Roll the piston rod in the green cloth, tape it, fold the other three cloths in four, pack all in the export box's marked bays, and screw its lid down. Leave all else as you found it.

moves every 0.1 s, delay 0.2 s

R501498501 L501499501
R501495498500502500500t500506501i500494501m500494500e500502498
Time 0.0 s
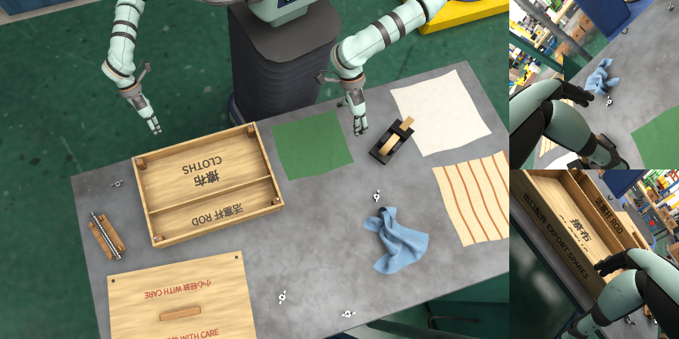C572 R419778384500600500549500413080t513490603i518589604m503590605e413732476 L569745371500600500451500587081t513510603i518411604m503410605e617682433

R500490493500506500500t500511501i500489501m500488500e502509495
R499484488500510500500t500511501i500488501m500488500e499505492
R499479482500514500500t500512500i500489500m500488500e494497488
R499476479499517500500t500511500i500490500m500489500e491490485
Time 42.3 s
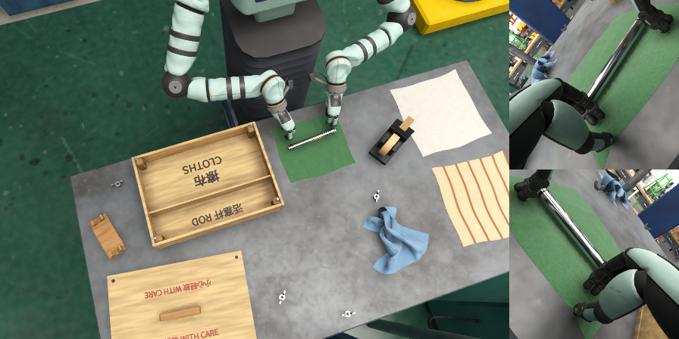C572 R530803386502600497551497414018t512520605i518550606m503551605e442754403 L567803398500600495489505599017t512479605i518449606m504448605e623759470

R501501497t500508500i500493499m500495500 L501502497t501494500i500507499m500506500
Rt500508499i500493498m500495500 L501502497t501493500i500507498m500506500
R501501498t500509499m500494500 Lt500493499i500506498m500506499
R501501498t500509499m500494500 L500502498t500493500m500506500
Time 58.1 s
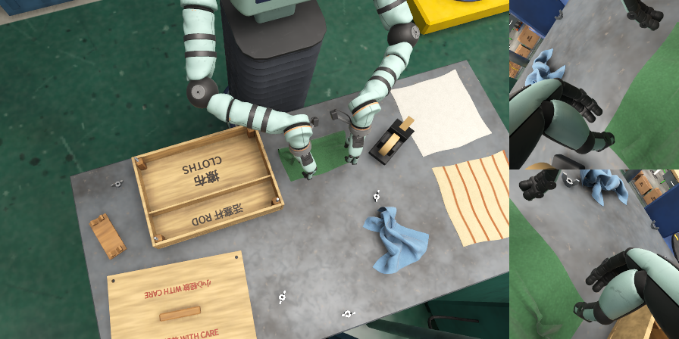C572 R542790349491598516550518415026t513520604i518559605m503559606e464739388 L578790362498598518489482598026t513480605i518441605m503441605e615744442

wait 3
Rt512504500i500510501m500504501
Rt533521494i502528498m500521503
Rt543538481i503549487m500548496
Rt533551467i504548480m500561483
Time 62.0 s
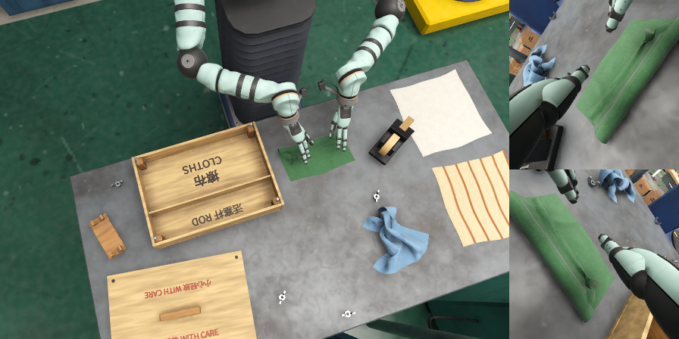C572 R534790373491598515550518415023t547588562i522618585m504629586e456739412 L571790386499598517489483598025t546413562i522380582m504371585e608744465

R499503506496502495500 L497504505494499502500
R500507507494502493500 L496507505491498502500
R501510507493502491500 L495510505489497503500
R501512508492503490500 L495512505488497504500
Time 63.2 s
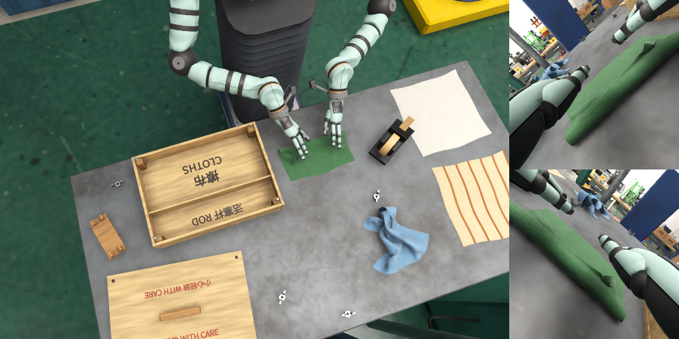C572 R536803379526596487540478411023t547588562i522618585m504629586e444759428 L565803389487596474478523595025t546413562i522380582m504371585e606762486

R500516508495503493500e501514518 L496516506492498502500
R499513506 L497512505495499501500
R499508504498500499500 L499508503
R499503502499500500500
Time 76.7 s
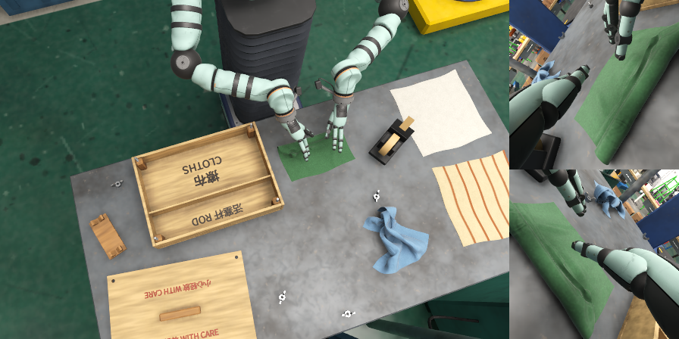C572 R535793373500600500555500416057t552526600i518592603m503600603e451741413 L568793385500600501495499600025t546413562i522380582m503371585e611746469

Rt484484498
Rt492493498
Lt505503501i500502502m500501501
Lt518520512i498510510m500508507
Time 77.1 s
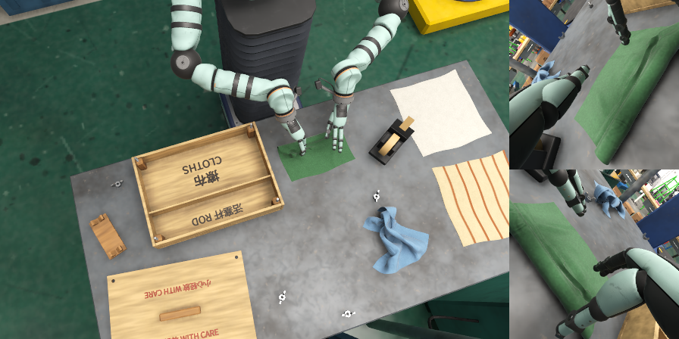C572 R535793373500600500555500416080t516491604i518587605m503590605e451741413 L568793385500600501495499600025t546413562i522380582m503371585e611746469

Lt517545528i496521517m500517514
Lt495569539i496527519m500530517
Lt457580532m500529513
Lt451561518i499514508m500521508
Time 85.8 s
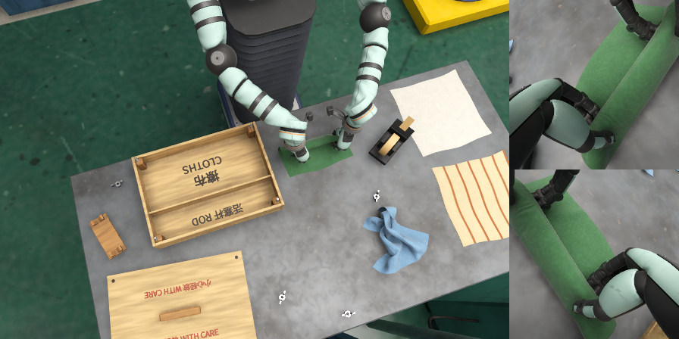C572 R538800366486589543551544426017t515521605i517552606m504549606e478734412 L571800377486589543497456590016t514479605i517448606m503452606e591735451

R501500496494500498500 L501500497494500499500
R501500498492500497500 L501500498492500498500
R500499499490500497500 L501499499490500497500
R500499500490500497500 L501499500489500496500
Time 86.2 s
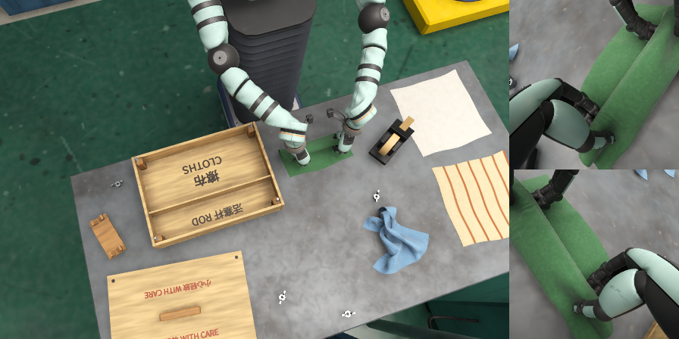C572 R539802363488593534553535422017t515521605i517552606m504549606e477734413 L572802374489593534496465594016t514479605i517448606m503452606e592737452

R500499500490500497500 L500499500489500496500
R499499500490500496500 L500499500490500497500
R500499500492500497500 L500499500493500498500
R499499501495500498500 L499499500496500499500e504499501
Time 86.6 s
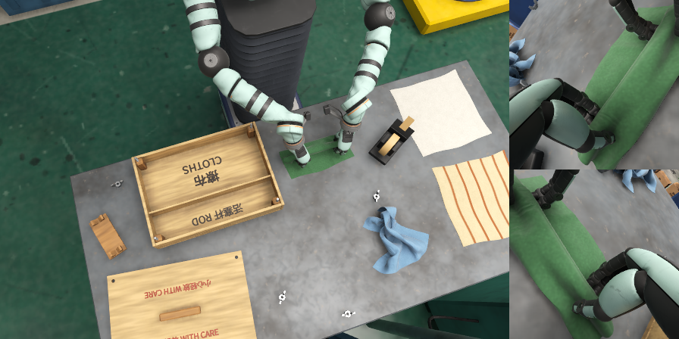C572 R539802362493598521554521419017t515521605i517552606m504549606e469737412 L573803373493598521494479598016t514479605i517448606m503452606e598740456

Re499498499 L500499501498500500500e502498499
R500498501 L500498501
hold
hold
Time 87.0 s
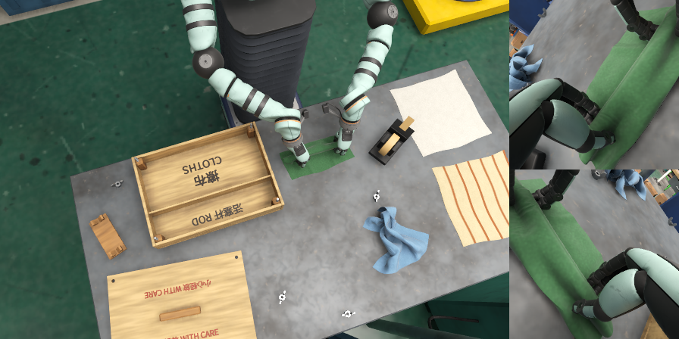C572 R539803362494598517554517418017t515521605i517552606m504549606e467737412 L573803373494598517494483598016t514479605i517448606m503452606e599740457

hold
R499497502 L499497502
R499496502 L499496503
R499496505 L499496505
R498496507 L498496507
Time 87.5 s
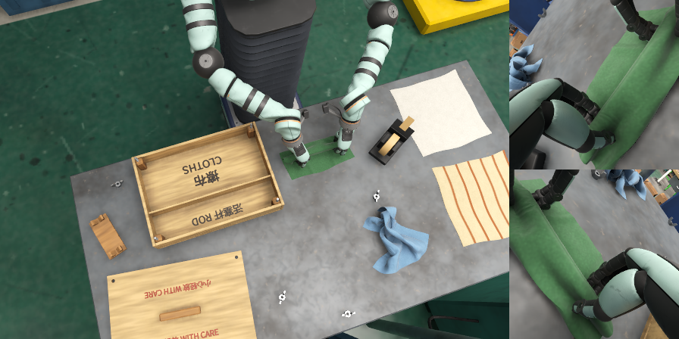C572 R539802362494598517554517418017t515521605i517552606m504549606e467737412 L572802373494598517494483598016t514479605i517448606m503452606e600740457

R497497508 L497497508
R497497509 L497497509
R497497509 L498498508
R498498508 L498498508
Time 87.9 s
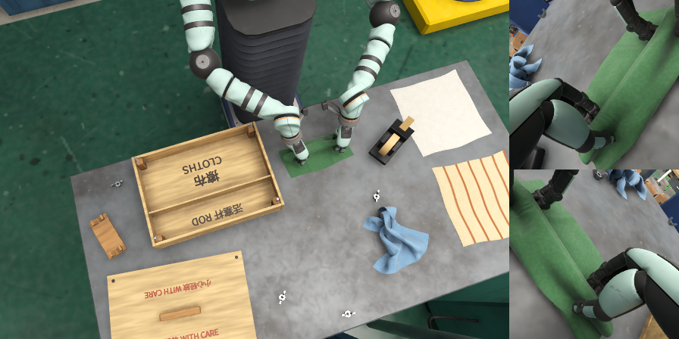C572 R538802365494598517554517418017t515521605i517552606m504549606e464738412 L571802376494598517494483598016t514479605i517448606m503452606e602741459

R498498508 L498498508
R497498508 L498498508
R497498508 L497498508
R497497508 L497497508
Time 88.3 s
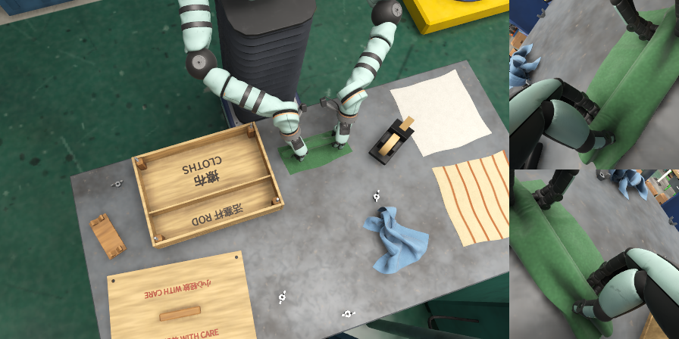C572 R537802368495598517554517418017t515521605i517552606m504549606e461738412 L571802379494598517494483598016t514479605i517448606m503452606e604742461

R497497508 L498497508
R498498508 L498498508
R498498508 L498498508
R497498508 L498498508
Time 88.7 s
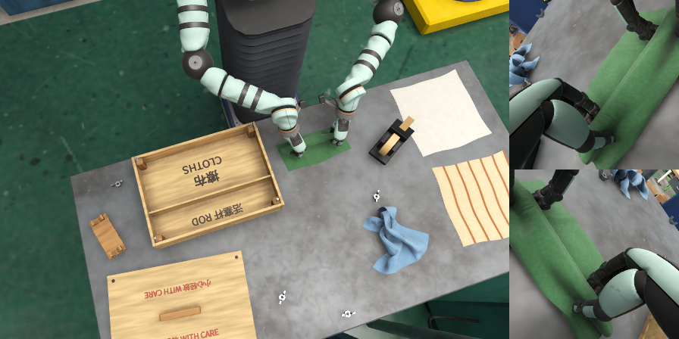C572 R536802371495598517554517418017t515521605i517552606m504549606e459739412 L570802382494598517494483598016t514479605i517448606m503452606e606743463

R498498506 L498498506
R499498504 L499498504
L499497503
hold
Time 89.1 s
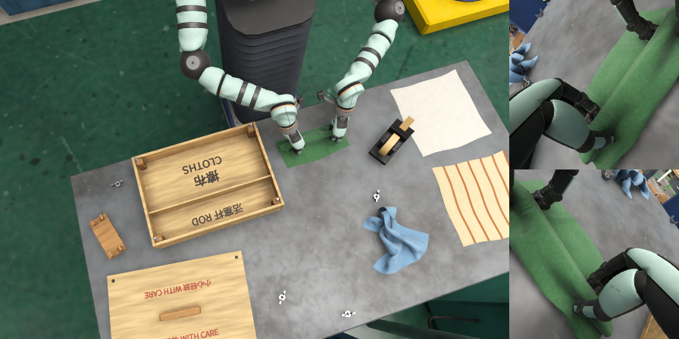C572 R536802373495598517554517418017t515521605i517552606m504549606e457740412 L569802384494598517494483598016t514479605i517448606m503452606e607744464

hold
R499497501502500501500 L500498501502500500500
R499497501505500502500 L500497500505500501500
R500496500508500503500 L500496500508500502500
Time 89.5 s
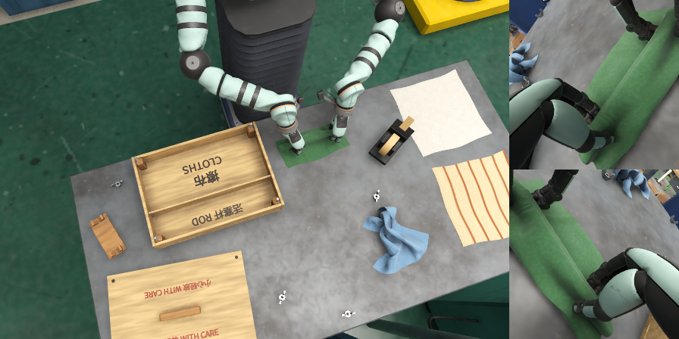C572 R536802373494598518554518418017t515521605i517552606m504549606e458739412 L569802384494598518494482598016t514479605i517448606m503452606e606743464

R500496499511500503500 L500496500510500503500
R500496499511500504500 L500496499511500504500
R500496500511499504500 L501496500512500504500
R500495500511499504500 L501495500512500504500
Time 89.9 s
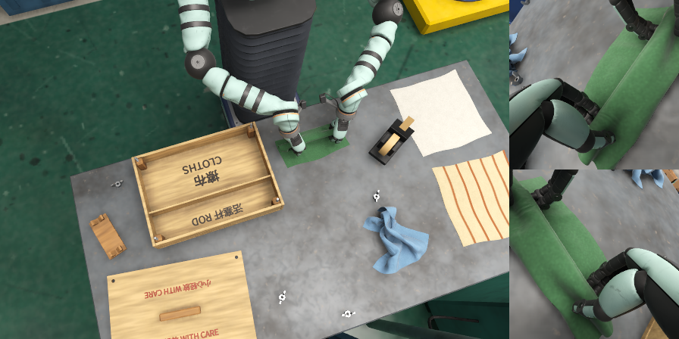C572 R536801373489594532553533422017t515521605i517552606m504549606e463737411 L569802384489594532495467594016t514479605i517448606m503452606e603741459

R499495500511500504500 L500496500511500503500
R499496500511500503500 L500496500511500503500
R500497502511500503500 L500496501511500503500
R499496504508500503500 L499496505508500503500
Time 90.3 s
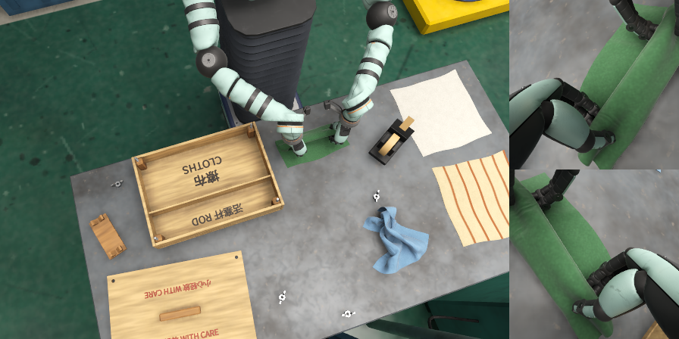C572 R536800373484586548551549429017t515521605i517552606m504549606e472735411 L569801384484586548498451587016t514479605i517448606m503452606e595737453

R497496508505500502500 L498496508505501502500
R497497510 L497497510
R496497510501500500500 L496497510
R496497510 L497498510
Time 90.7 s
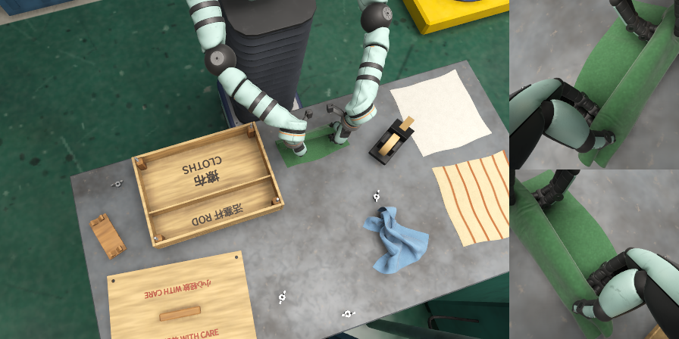C572 R535800375481581555549557434017t515521605i517552606m504549606e475734412 L568800386482581556500443582016t514479605i517448606m503452606e593736452

R497498510 L497498510
R497498510 L497497510
R497498510 L498497510
R497498508 L498497508
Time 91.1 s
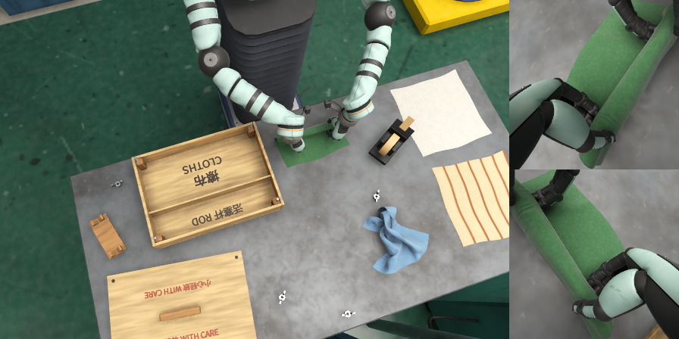C572 R534800379481581556549557434017t515521605i517552606m504549606e470735411 L567800390482581556500443582016t514479605i517448606m503452606e597738455

R498497505 L499498505
L499498503
hold
hold
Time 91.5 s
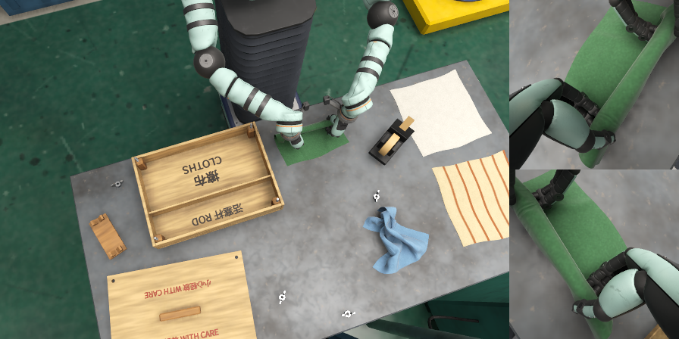C572 R533800381481581556549557434017t515521605i517552606m504549606e468736411 L566800392482581556500443582016t514479605i517448606m503452606e599739456

hold
hold
L500497502
R499497502
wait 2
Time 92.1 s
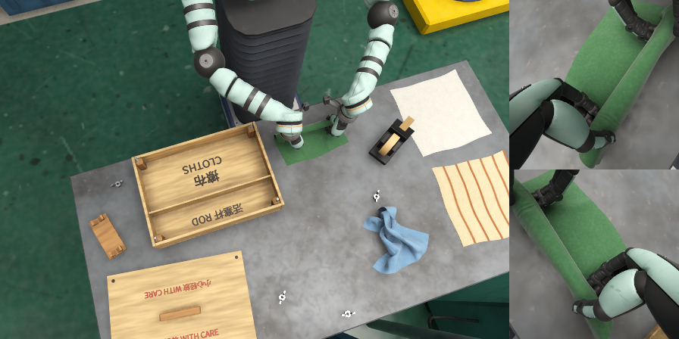C572 R533800381481581556549557434017t515521605i517552606m504549606e468736411 L566800392482581556500443582016t515479605i517448606m503452606e599739456

hold
R498498503498500500500 L499498503498500499500
R498499505495500499500 L499498505496500498500
R498499506493500498500 L499499507493500498500
R497499507491500497500 L498499508491500497500
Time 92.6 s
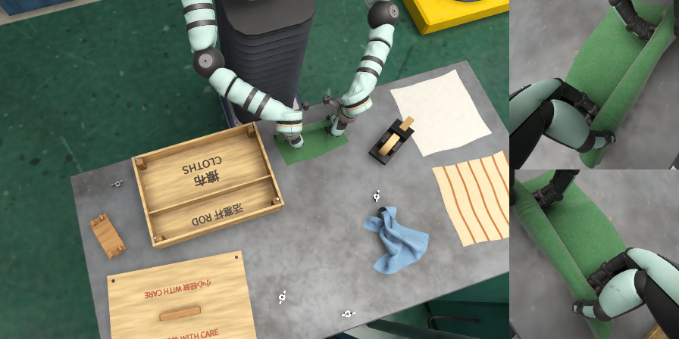C572 R533800382481582554549555433017t515521605i517552606m504549606e466737411 L566800393483582554500445583016t515479605i517448606m503452606e601740458

R497500508489500496500e481502500 L498500508489500497500
R497500508488500496500 L498500508488500497500
R497500506488500496500 L498500506488500496500
R498500505488500496500 L499500505488500496500e510505511
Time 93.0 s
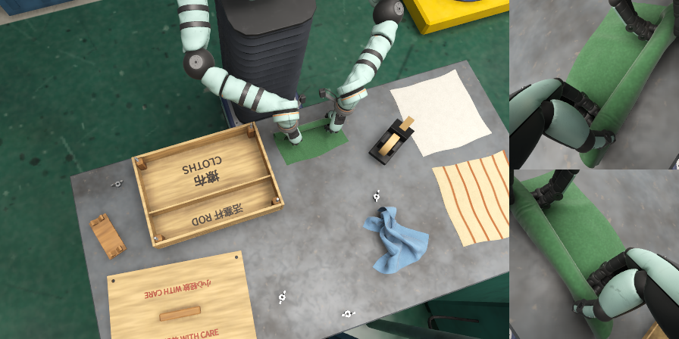C572 R532801384486590541552542426017t515521605i517552606m504549606e457738411 L565801395486590541497458591016t515479605i517448606m503452606e607743464

R499500505488500496500 L500500505488500496500e510505511
R498500504488500496500 L499500505488500497500e507507511
R499499504491500497500 L499500504491500498500e504506509
R499499503495500498500 L499499503494500498500e502504505
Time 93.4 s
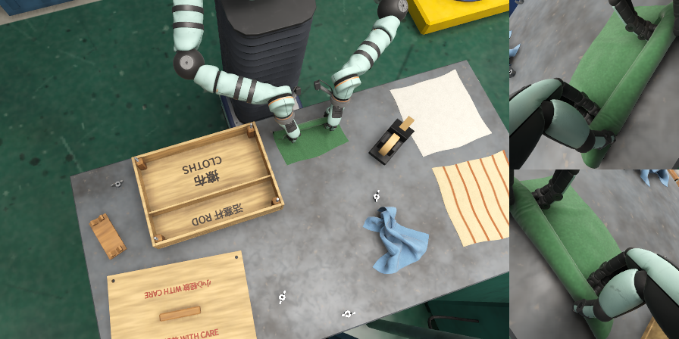C572 R532802385492597524554525419017t515521605i517552606m504549606e451741413 L565802396493597524495475597016t515479605i517448606m503452606e611746469

hold
R499498501499500500500
hold
hold
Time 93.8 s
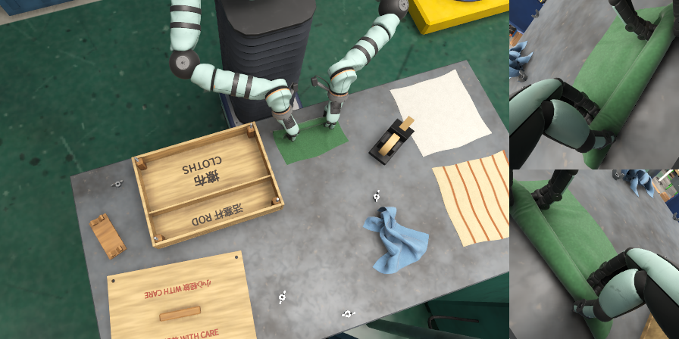C572 R531802385494598517554517418017t515521605i517552606m504549606e449742414 L565802397495598517495483598016t515479605i517448606m503452606e612747471

R500499501
Rt499515496i500492497m499498498 Lt499486496i500508497m501501498
Rt498503498i500504499m499508499 Lt498498498i500496499m500491499
Rt498494499i500512499m500512499 Lt498506499i500488499m500484499
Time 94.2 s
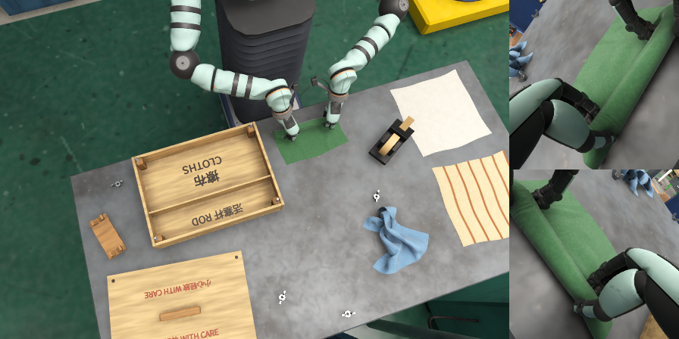C572 R531802385494598517554517418017t515521605i518552606m504549606e449742414 L565802397495598517495483598016t515479605i517448606m503452606e612747471

Rt498492499i500512499m500515500 Lt498508499i500488499m500485499
Rt499491499i500511499 Lt499509500i500489500m500490500
Rt499496500i500507500 L500499501t500504500i500495500
Rt500499500i500505500 Li500499500
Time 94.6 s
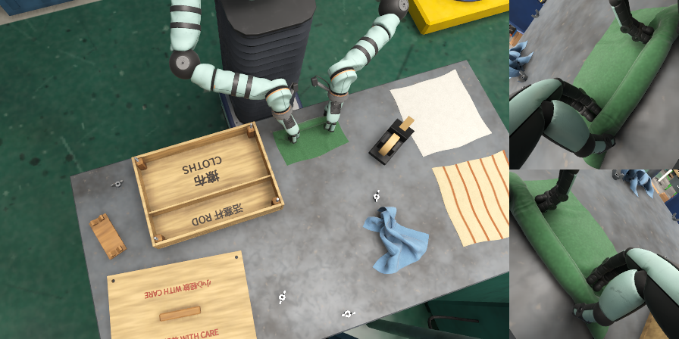C572 R531802385494598517554517418035t513515604i518563605m503563605e449742414 L565802397495598517495483598036t513485604i517436605m503436605e612747471

Rm500503500
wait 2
Ri500501501
Ri500500501
Rm500501501 Lm501500500
R499499501m500501501 L500498501
R499495501i501500500 L500495501
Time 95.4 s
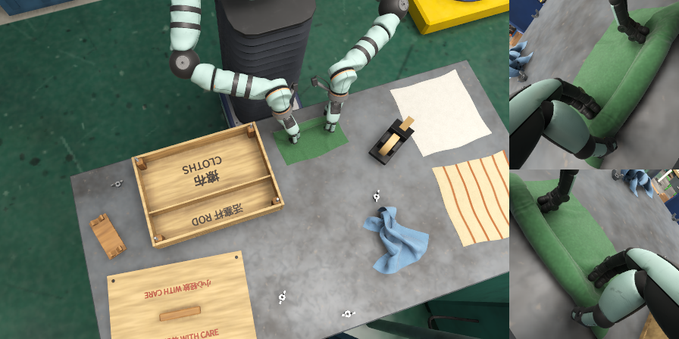C572 R531802385494598516554517418039t513514604i518566606m503566605e449742414 L565802397495598517495483598038t513486604i517435605m503436605e612747471

R500491501 L500490501
R500485502i500499500m500499500 L499484501499500500500m499500500
R499481503499500499500 L499481503498500500500
R498483508495500498500 L497483508495499499500
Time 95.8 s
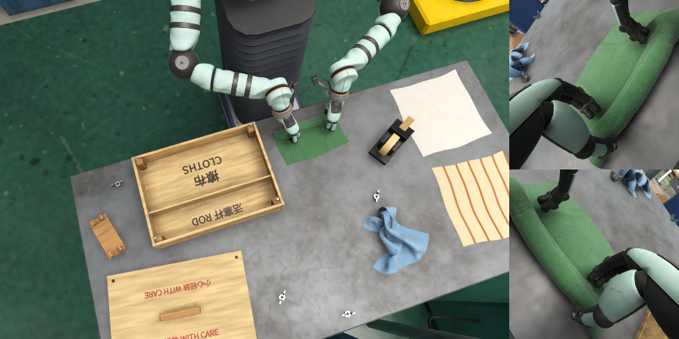C572 R531798386494598516554517418039t513514604i518566606m503566606e449740413 L565798397495599516495484599038t513486604i517435605m504436605e613746471

R497488513491501497500 L496488513491498498500
R497492516489501495500 L495493515489499497500
R497495517489501495500 L495495516488499497500
R497497516489502495500 L494496516488498498500
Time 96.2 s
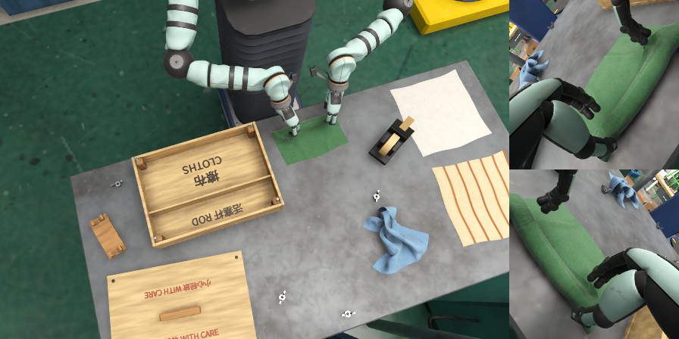C572 R530794390499600505554505416039t513514604i518565606m503565606e444741414 L563794400497600504493495600038t513486604i517435605m503436605e616747475

R497497515490502496500 L494497515489499498500
R498497512492501497500 L496497511492499498500
R499498508495500498500 L498498507495499499500
R499499504498500499500
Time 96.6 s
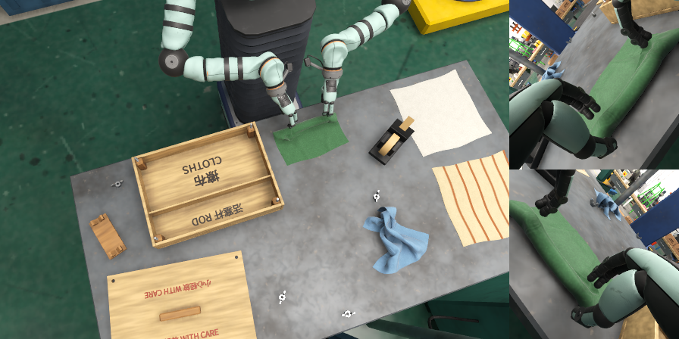C572 R530793395506599490552489415039t513514604i518565606m503565606e440747419 L561792406501599489491511599038t513486604i517435605m503436605e617752482

L499498501499500500500
hold
hold
R500498501 L500499501
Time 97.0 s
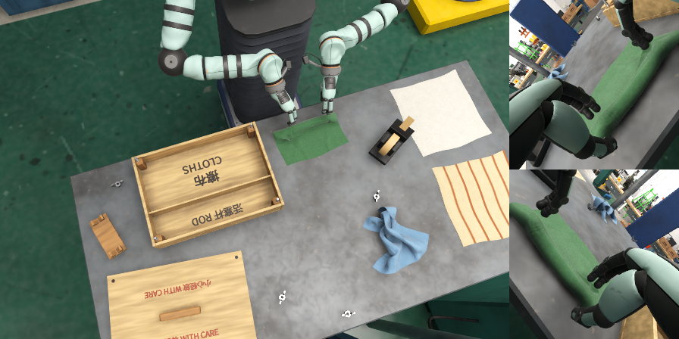C572 R529793396507599489552487415039t513514604i518565606m503565606e439748419 L561792406501599486490514599038t513486604i517435605m503436605e616753483

hold
hold
R500499500
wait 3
Rt504502501i500503500
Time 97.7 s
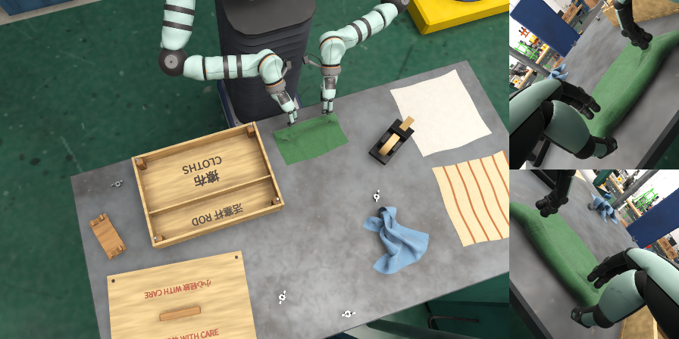C572 R529793396506599489552487415039t513514604i518565606m503565606e440747419 L561792406501599486490514599038t513486604i517435605m503436605e617753483

Rt524513499i501518498m500510501
Rt541532489i502534492m500530500
Rt542549474i504546481m500549491
Rt521557463i504536481m500551481
Rt497548466m500536480
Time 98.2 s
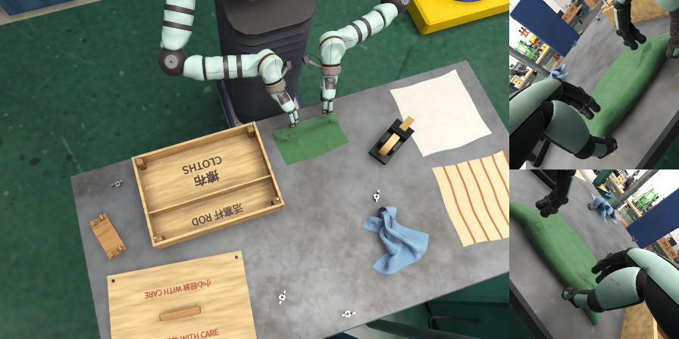C572 R529793396506599489552487415043t551538597i520596600m503592607e440747419 L561792406501599486490514599038t513486604i517435605m503436605e617753483

Rt488530478i501508493
Rt488514491i500506494m500507493
Rt493505498
Rt496502499 Lt504498501i500497500m500499500
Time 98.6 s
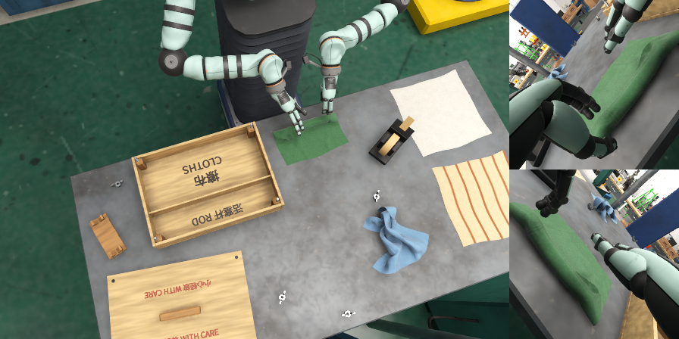C572 R529793396506599489552487415025t551585563i522617585m503628587e440747419 L561792406501599486490514599038t513486604i517435605m503436605e617753483

Lt525485499i501486500m500489502
Rt500500499 Lt541467488i503462491m500467500
Rt499501500 Lt541450473i504453481m500449490
Lt519443462i504461478m501449481
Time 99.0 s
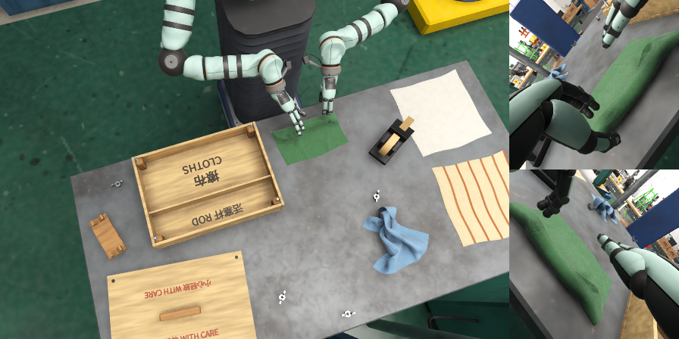C572 R529793396506599489552487415025t548587562i522620582m503629585e440747419 L561792406501599486490514599040t534475604i518420605m503424607e617753483

Lt492451466m501466480
Lt486470478i501491492
Lt490487490i501496496m500494494
Lt495496498
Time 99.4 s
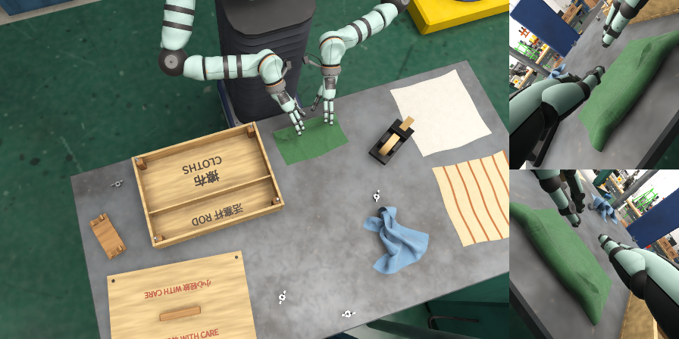C572 R529793396506599489552487415024t547587562i522620582m503629585e440747419 L561792406501599486490514599026t551416565i522382584m504374588e617753483

R500500502499501498500 L499500502499500500500
R499503504498501496500 L498503503497499502500
R499506505497502494500 L497506505494498504500
R499509506497503491500 L496510506492497505500
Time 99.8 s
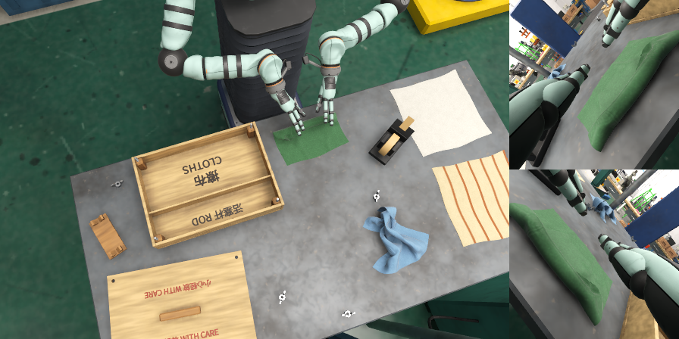C572 R530794396509599487551484415024t547587562i522620582m503629585e439749421 L561793407500599484490516598024t547413562i523380582m504371586e616754484

R499511507496503489500e491511514 L496512506491497506500
R498512507496504488500e491512515 L496512507490497507500
R498512507496504488500 L496512507490496507500
R499513508496503489500 L495513506490496507500e495512517
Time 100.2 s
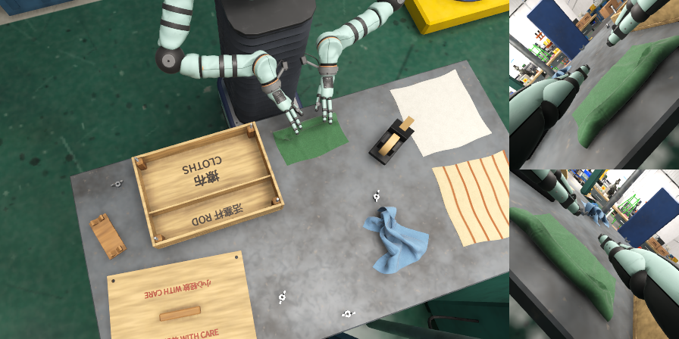C572 R529799399526595481541471414024t547587562i522620581m503629585e435754427 L559799409491595469482529594024t547412562i523380582m504371586e615759492

R499512508495503489500 L495513506490497506500
R499513507495504489500 L496513506490497506500
R499514507495503489500 L496514506490497506500
R500517506495502490500 L496517505490498505500
